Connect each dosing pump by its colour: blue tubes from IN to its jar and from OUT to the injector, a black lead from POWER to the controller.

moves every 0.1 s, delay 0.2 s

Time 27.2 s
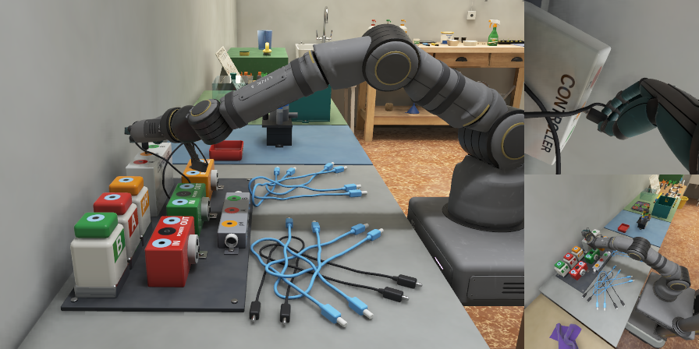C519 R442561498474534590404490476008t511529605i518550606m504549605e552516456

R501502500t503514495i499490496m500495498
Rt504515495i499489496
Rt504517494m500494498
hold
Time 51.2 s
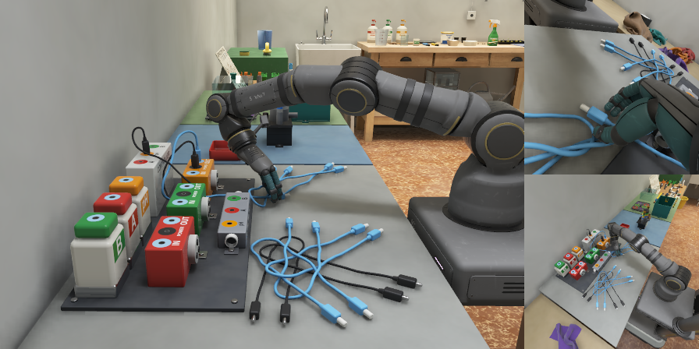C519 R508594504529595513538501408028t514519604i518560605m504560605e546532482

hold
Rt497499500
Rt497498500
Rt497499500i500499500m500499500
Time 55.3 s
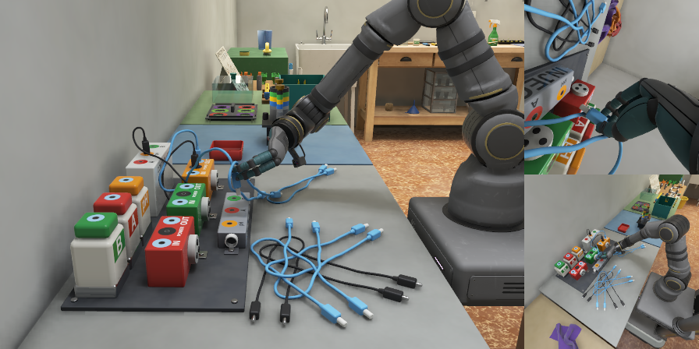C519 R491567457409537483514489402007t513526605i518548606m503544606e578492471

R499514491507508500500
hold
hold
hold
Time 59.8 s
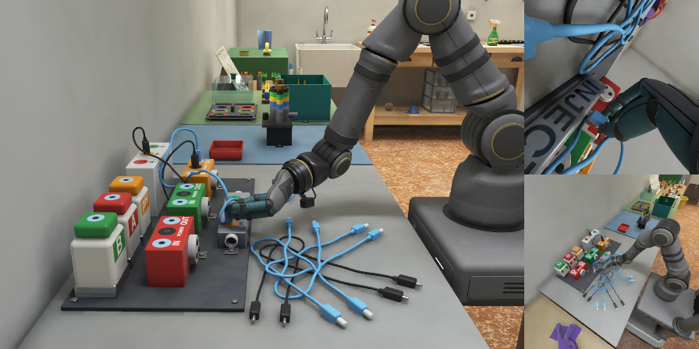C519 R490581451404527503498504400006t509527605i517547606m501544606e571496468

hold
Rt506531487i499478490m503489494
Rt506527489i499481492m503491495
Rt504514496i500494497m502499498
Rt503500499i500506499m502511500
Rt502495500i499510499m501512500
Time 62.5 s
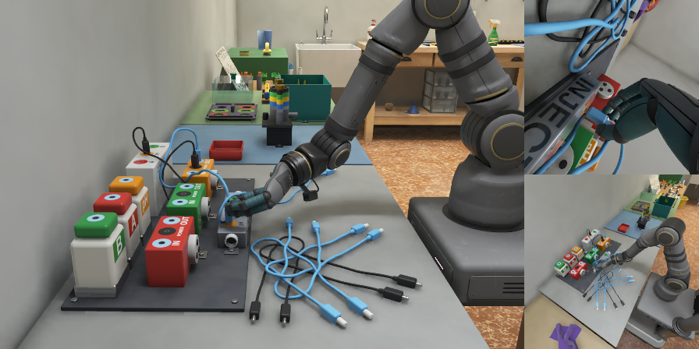C519 R490580452407535505494500400014t513525604i518552606m503552606e574494468

Rt500499500i500499499m500494499
Rm500494500
Rt500504499i500496499m500498499
Rt501511497i499492498m500498498
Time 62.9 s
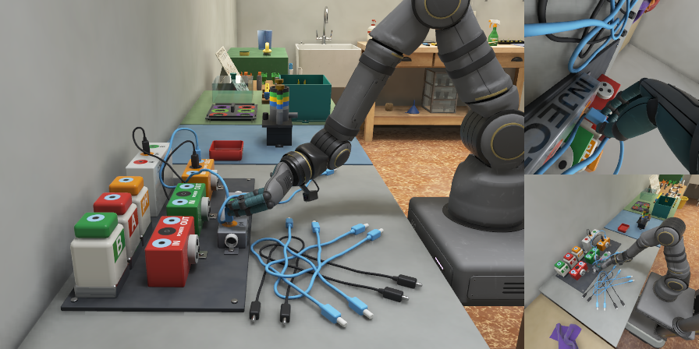C519 R490580452406535505495500400010t512525605i518550606m503546606e574494468

Rt501517496i499489497m501496497
Rt502518494i499488495
hold
hold
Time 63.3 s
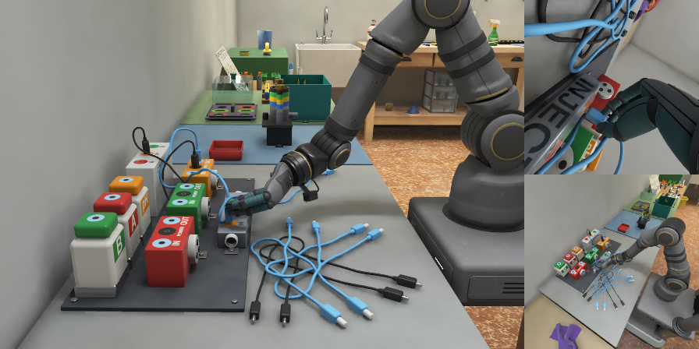C519 R490580452407535505494500400007t512527605i518549606m504546605e574494468

R500500500500500501500
Ri499488496
R500502500
R499505500
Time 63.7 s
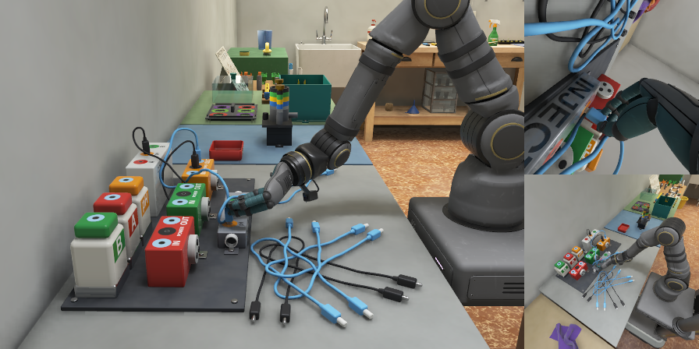C519 R490580452406534505494500400007t513527605i518549606m504546605e574494468

R498509502
R497514503
R496516505
R497519506
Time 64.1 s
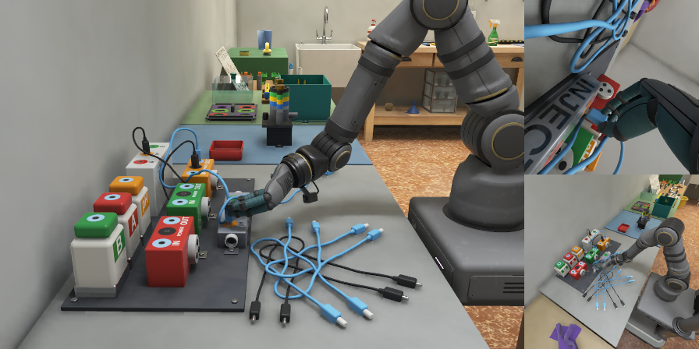C519 R490580452406533505495500400007t511528604i518549606m504546605e573495468

R500520507
R503520507
R503517505
R502517503
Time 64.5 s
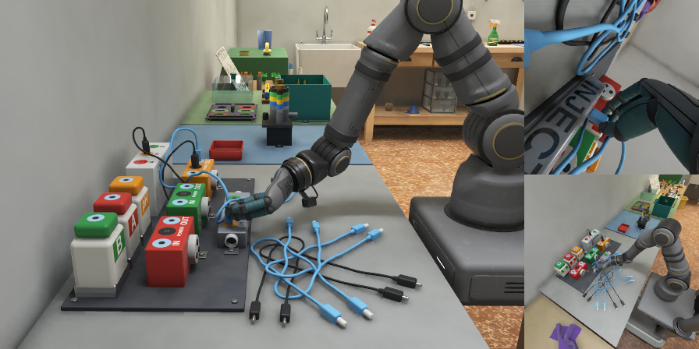C519 R490582452405531504495499400007t510529604i518550606m503547605e570496469

R499516502
R498501501500500499500
hold
hold
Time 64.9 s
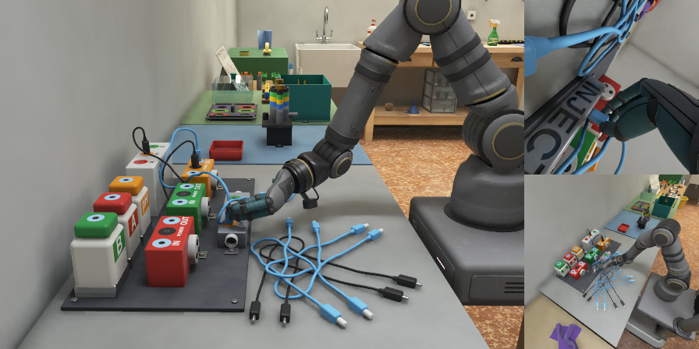C519 R490582452405531504495499400007t510529604i518550606m503547605e570496469

hold
R498502502
R498501502
R499501501
R499500501
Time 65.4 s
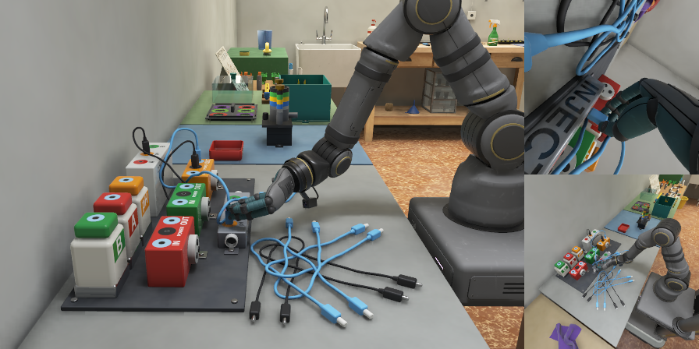C519 R490582452405531504496499400007t511529604i519550606m504547606e571496469

Rt503515495m500493497
R499500501500500500500t502511496i498490496m500496498
Rt502503499i499498498m499503499
Rt501495500i499506499m499509500
Rt501494500i500507499m500510500
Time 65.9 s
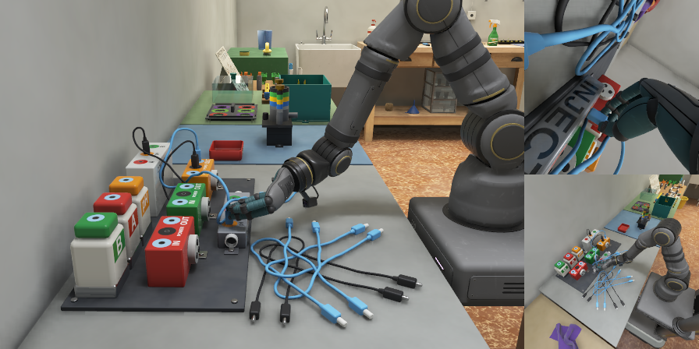C519 R490582452405531504495499400007t511528604i518550606m504547606e571496469

Rt501493500i500506499m500508500
Rt501496501i500503500
Rm500501500
hold
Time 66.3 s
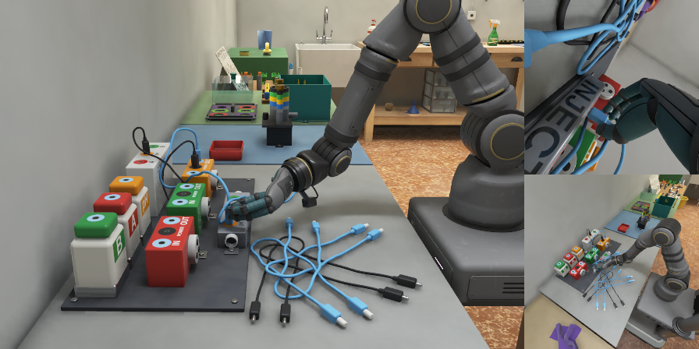C519 R490582452405531504495499400021t512522604i518556605m503557605e571496469

Rt500501500
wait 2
R506497500t500497500i500503500m500503500
R512494500
R521489499
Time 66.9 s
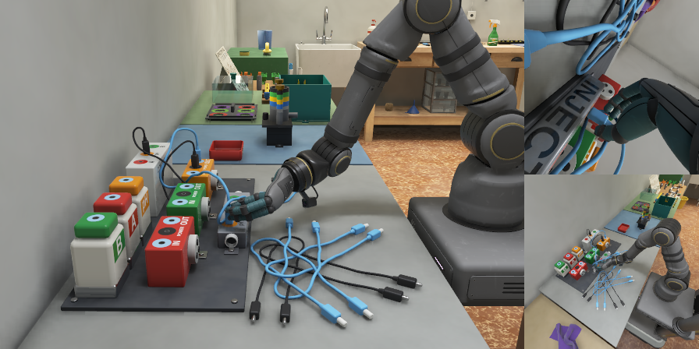C519 R490582452405531504495499400022t513522605i518557605m503557605e572496469

R528484499499499500500
R530475500496496498500
R530466501491492495500
R527458501489488492500
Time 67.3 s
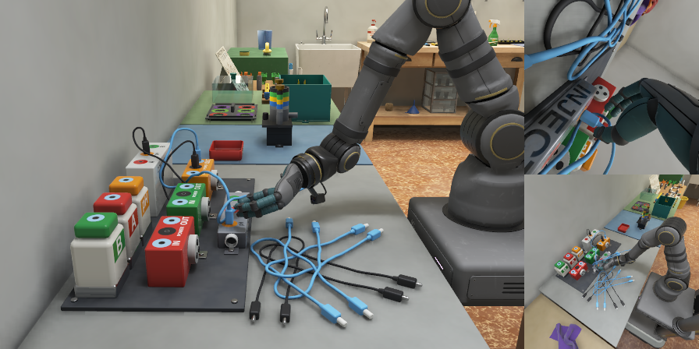C519 R496578452405531503496498400028t513519605i518560605m503560605e579491469

R525454502488485489500
R524452502491485486500
R524452502494486484500
R524453502498488483500
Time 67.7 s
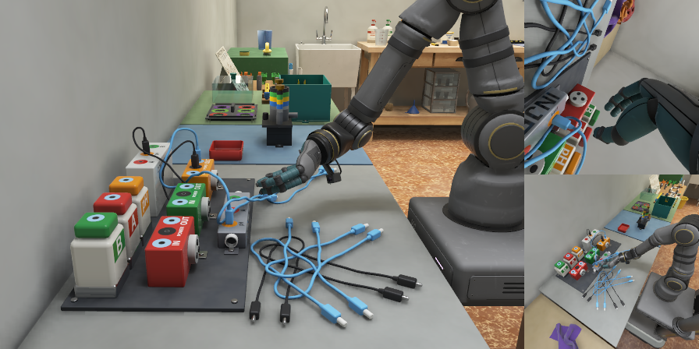C519 R505566451408538488507487401028t513519605i518560605m503560605e593487470

R525455502501491482500
R525460501504495481500
R524464501508500480500
R521469500511505481500
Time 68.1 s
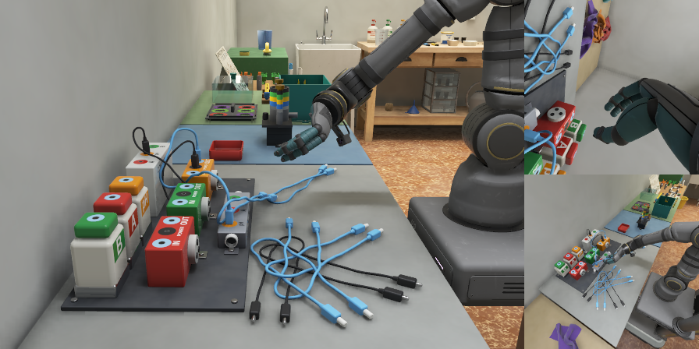C519 R513552451419553476517482403028t513519605i518560605m503560605e608485468

R518472499513510482500
R513474498513514485500
R509476498512516488500
R505482498509513493500
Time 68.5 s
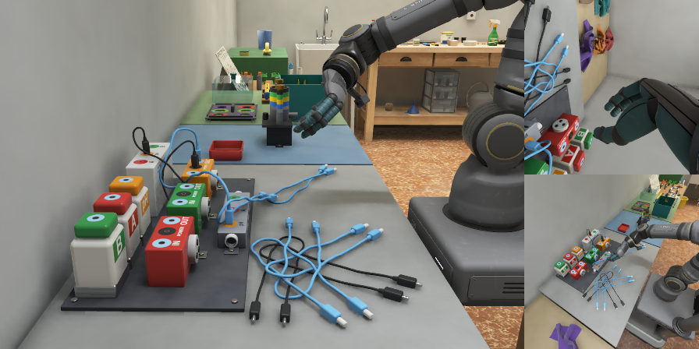C519 R520543451430570487509491401028t513519605i518560605m503560605e622487465

R502489499505508496500
hold
hold
hold
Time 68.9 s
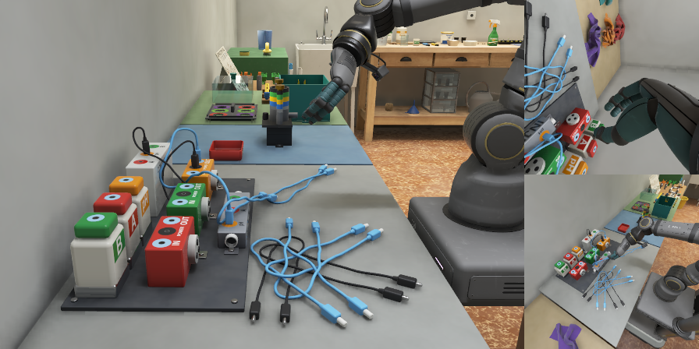C519 R522537451435576502496500400028t513519605i518560605m503560605e627488462

hold
R499496505505494497500
R498493511511488494500
R496496525517481491500
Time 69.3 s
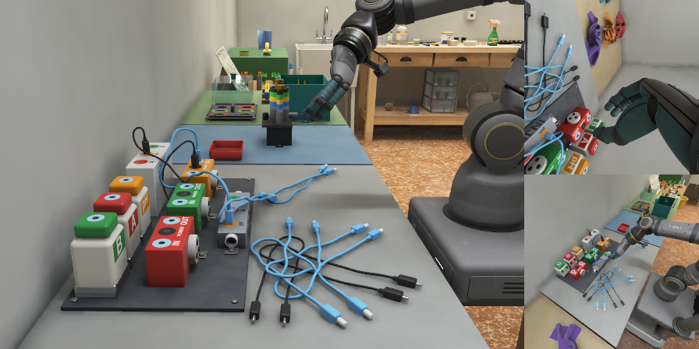C519 R523537451436577503497501400028t513519605i518560605m503560605e627488462

R494505539522477488500
R492518553523475487500
R491529561524475487500
R491539564522477488500
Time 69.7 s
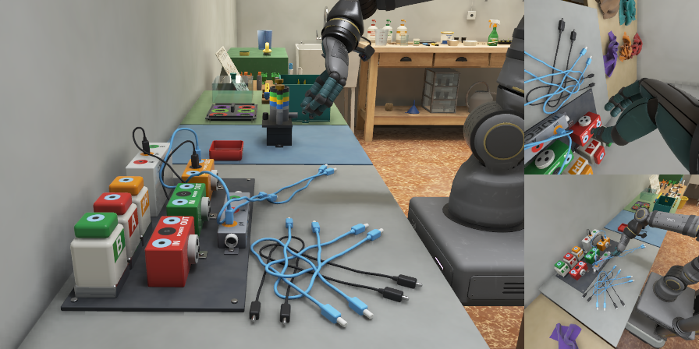C519 R521538461444582506520520404028t513519605i518560605m503560605e616485464

R491547564521478489500
R491553560519479490500
R491557554518481490500
R492554544516483492500
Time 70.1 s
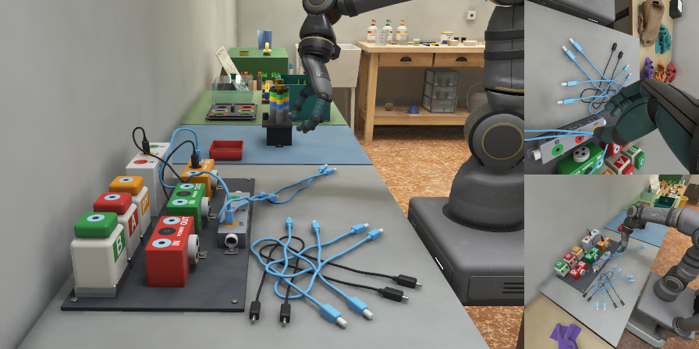C519 R519551480452587512545537419028t513519605i518560605m503560605e600485469

R493550534514485493500e462509502
R493550527515485493500e460512490
R491553523516484492500e455516481
R489553518515486493500e455519477
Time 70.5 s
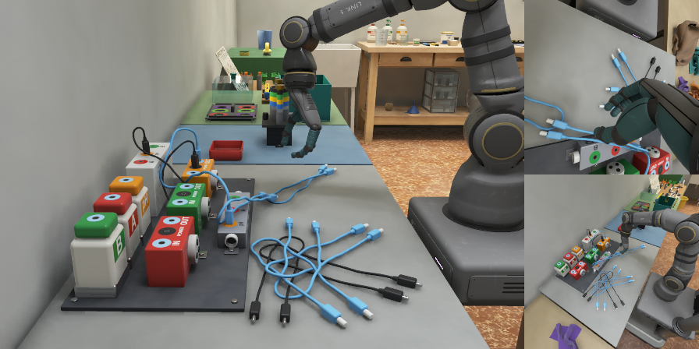C519 R517568493457588518562543435028t513519605i518560605m503560605e587488471

R488547513512488495500e459520478
R491532508508492497500e472515483
hold
R498507502
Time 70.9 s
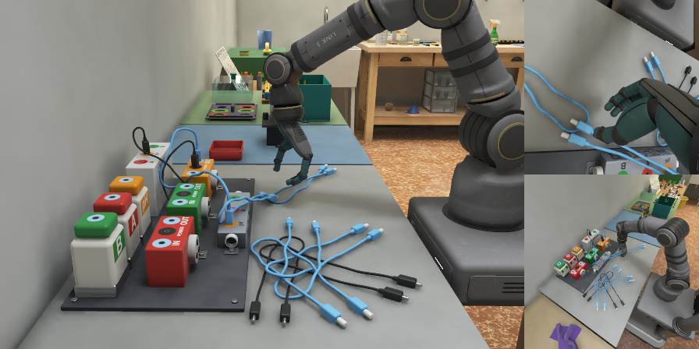C519 R514583498460588524573547450028t513519605i518560605m503560605e574494465

hold
hold
R500500500
R499501500
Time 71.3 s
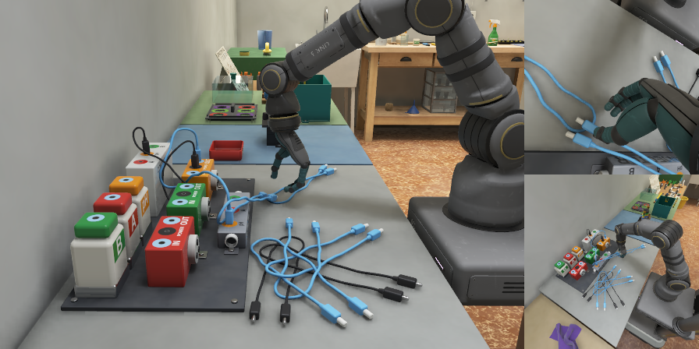C519 R513584498460588525574547452028t513519605i518560605m503560605e572495464

R494508500501501500500
R489515499501501499500e483512491
R486520499e478517488
R485519499e478518486
R488516499e483516488
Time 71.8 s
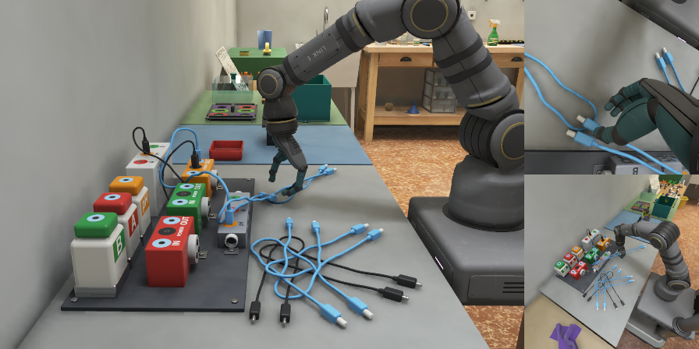C519 R511588498460588526574547452028t513519605i518560605m503560605e568498462

R491512500e488512491
hold
hold
hold
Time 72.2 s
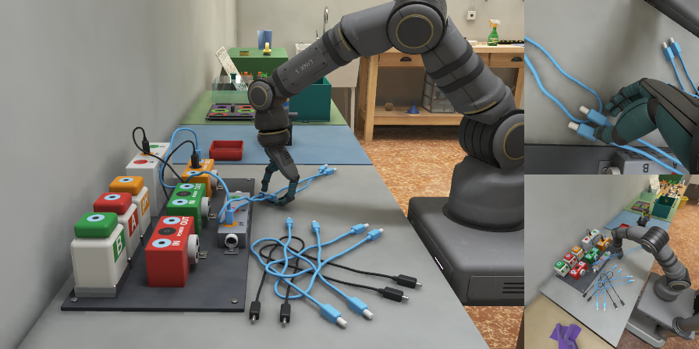C519 R508592498461588526574547452028t513519605i518560605m503560605e564502459

hold
hold
Rt500505500i500498500m500497500
Rt500507500i500495500m500495500
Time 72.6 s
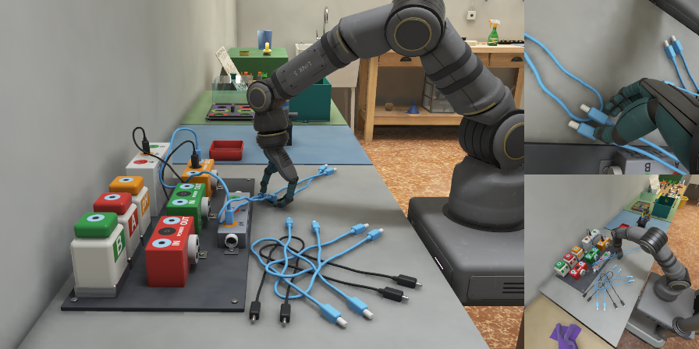C519 R507592498460588526574547452028t513519605i518560605m503560605e563502459

Rm500495500
Rt500506500i500495500m500495500
Rt500506500i500495500m500495500
Rt500506500i500495500m500495500
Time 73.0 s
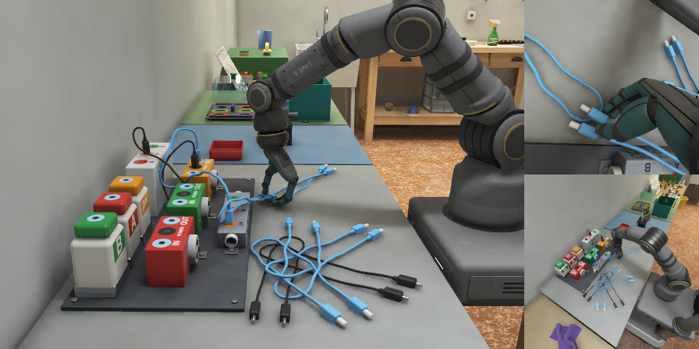C519 R507592498460588526574547452017t513525605i518555605m503555605e563502459

Rt500506499i500495500m500495500
Rt500501499i500500499m500495500
Rm500497500
Rt500507498i500496499m500499499
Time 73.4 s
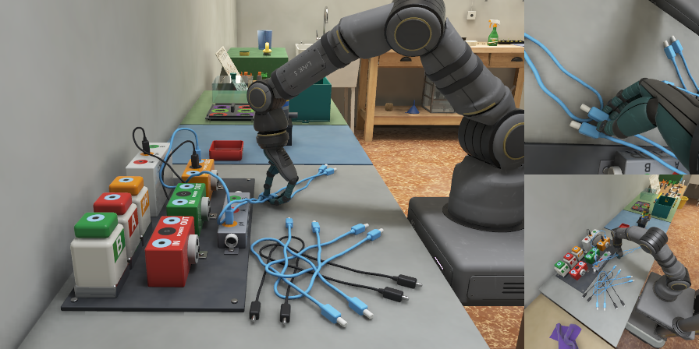C519 R507592498460588526574547452010t513528605i518552606m503550606e563502459

Rt501512497i500493499m500499499
Rt501513496i499492498m500498498
R499499500t501511497
R498491496e502498494
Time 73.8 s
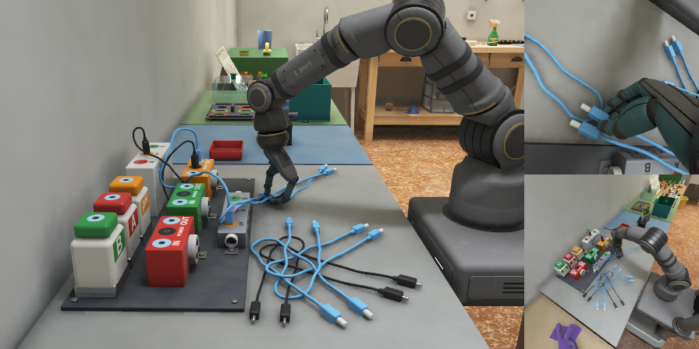C519 R507592498460588526574547452008t513530604i518552605m503550605e563502459

R497481490e506497488
R494464481e511495480
R492454476e515492481
R493460480
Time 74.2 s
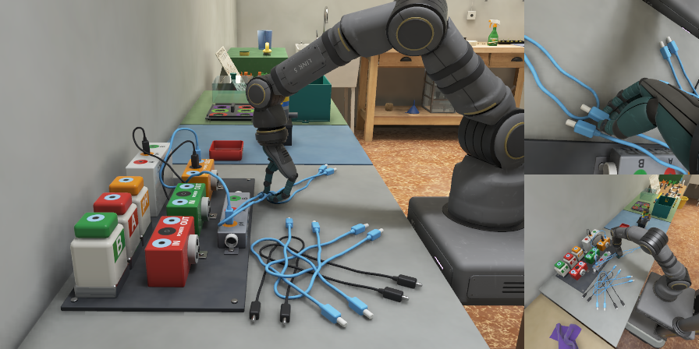C519 R507588495461588526574547452008t513530605i517552605m503550605e565502456

R496475488
hold
hold
hold
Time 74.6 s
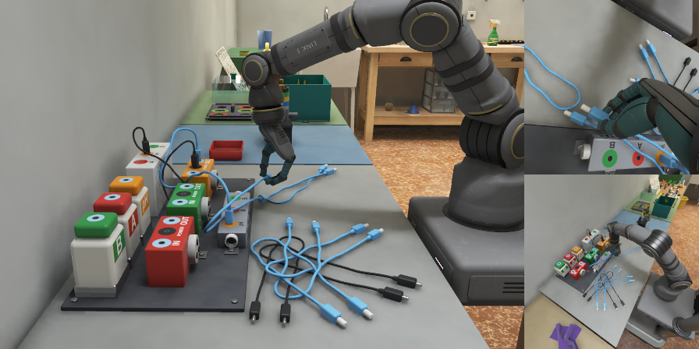C519 R505578490460588526574547452008t513530605i517552605m503550605e568500453

hold
R493477490493502504500t501512496i500491498m500496499
R485457480485504509500t501515495i500489497m500495498
R476444475476507515500t502516494
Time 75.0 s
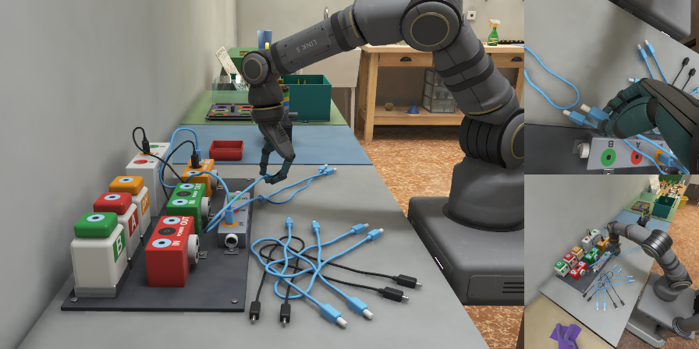C519 R505577489460588525573547451008t513530605i517552605m503550605e568499453

R469446476470510519500t502516494
R462456482467512522500i499489496
R456467487466514524500
R453479491467516526500
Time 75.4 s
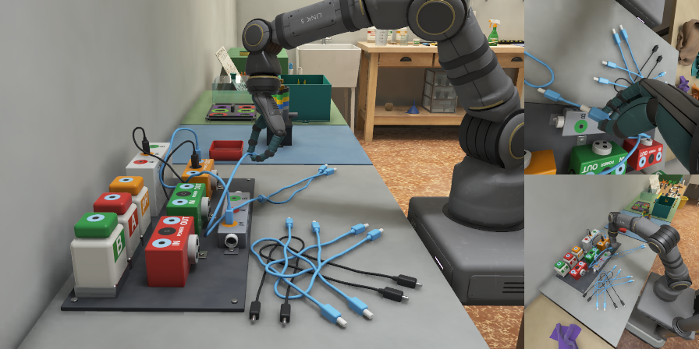C519 R496561481446584506560543432007t512531604i518551606m503550605e571496459

R451489494468518527500
R452499496469520527500
R455507498470522527500
R462515499472524526500
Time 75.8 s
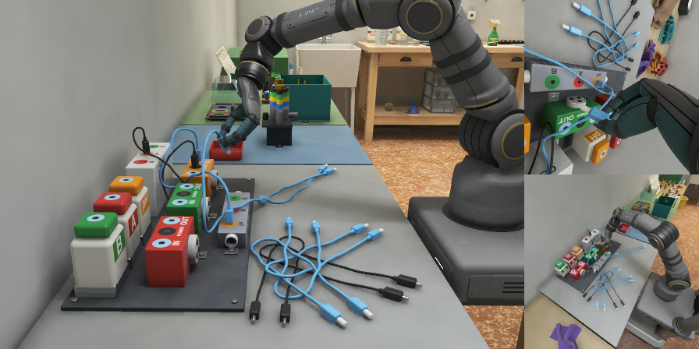C519 R480555477425566491536529411007t512531604i517551606m503550605e569497464

R470521500474524525500
R480526501480522520500
R488529502485517515500
R494523502491511509500
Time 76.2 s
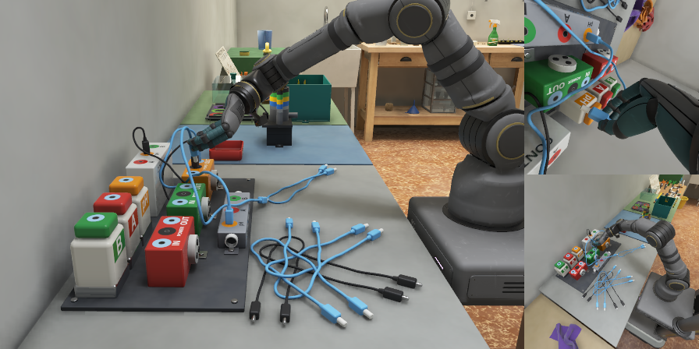C519 R469559477409541495509507401007t512531604i517551606m503550605e566499467

R498514501496506504500
hold
R500502501
hold
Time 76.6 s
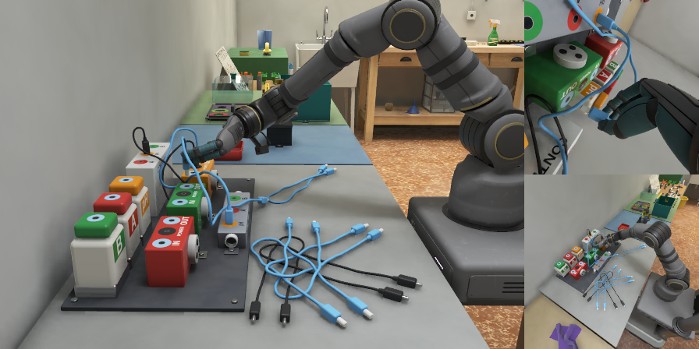C519 R468565477406534501499500400007t512531604i517551606m503550605e564501468

hold
hold
hold
R499505502495500500500
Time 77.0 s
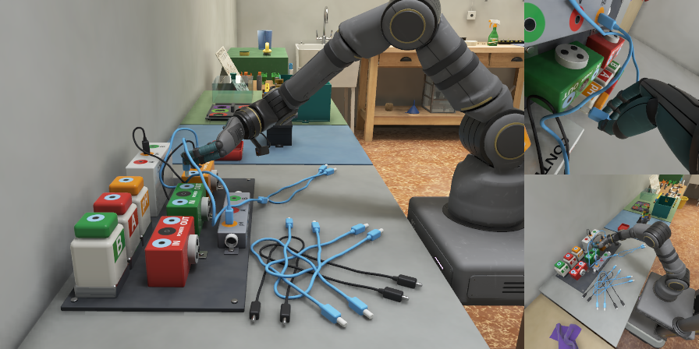C519 R468565477406534501499500400007t512531604i517551606m503550605e564501468

R498511503492500499500
R498513503492500499500
R499512502
R499511501
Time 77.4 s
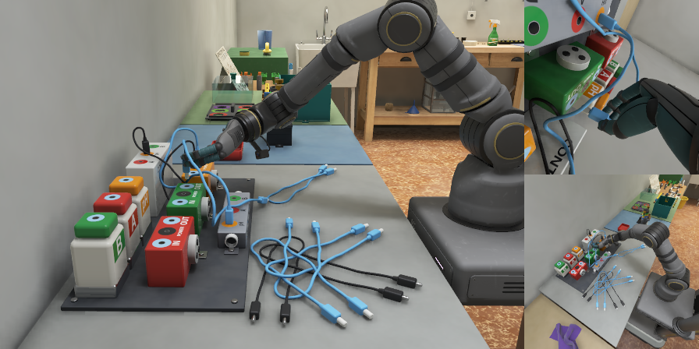C519 R467567478406535499499494400007t512531604i517551606m503550605e562503469

R499511500
R500509500
R501506501
hold
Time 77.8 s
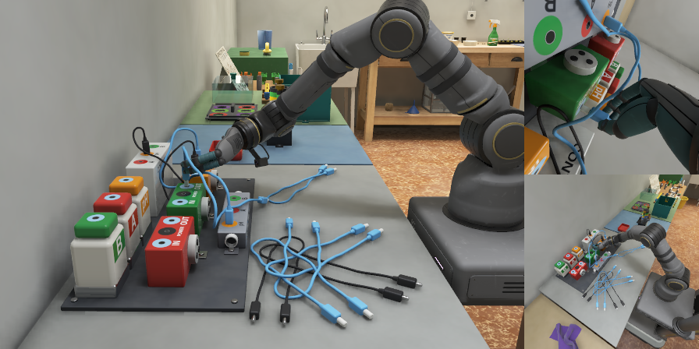C519 R467571478406535498499492400007t512531604i517551606m503550605e560505469

hold
hold
hold
hold
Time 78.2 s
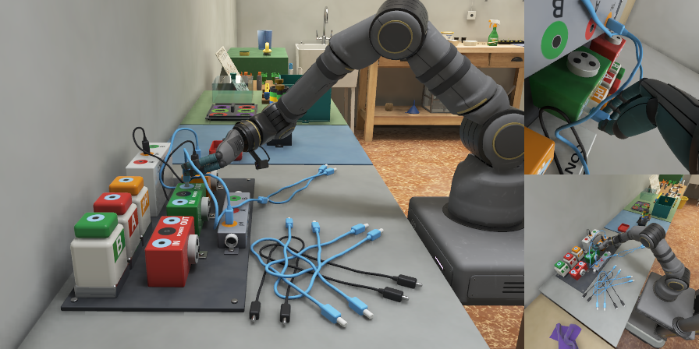C519 R467571478406535498499492400007t512531604i517551606m503550605e560505470

R499505501t503519493i500487495m501494497
R499509501t504526488i499482492m501491496
R499513502
R499517503t504527487
R499518504i501481492
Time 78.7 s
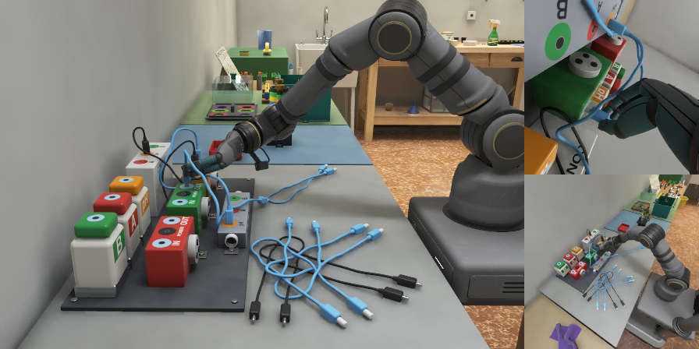C519 R467572478406535498499492400007t512531604i515551605m502550605e559506470

R499520504
R499517504
R501515504
hold
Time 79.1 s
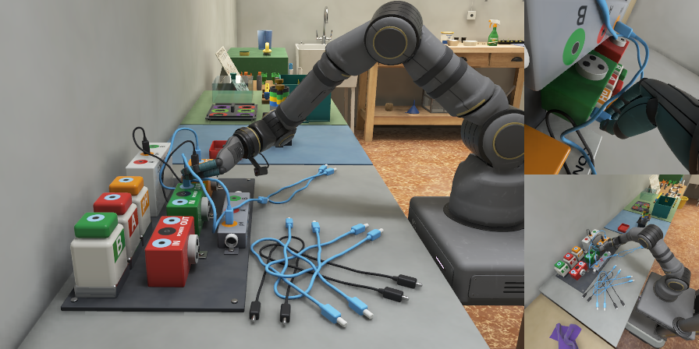C519 R467574478406533497500492400007t510532604i513553605m501551605e557508471

hold
hold
hold
R499508501
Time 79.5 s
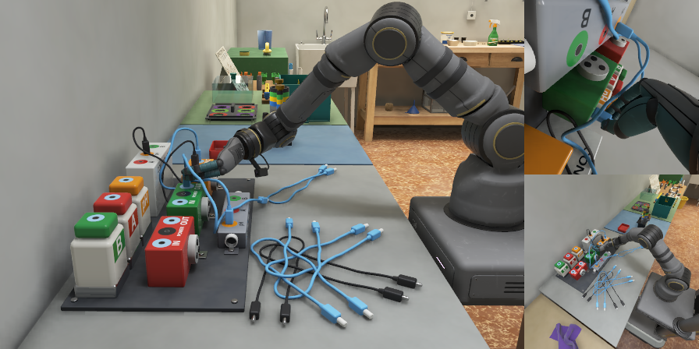C519 R467574479405532497500491400006t509533604i513553606m500552605e557508471

R499502499
R498498498
R499496499
R499496499
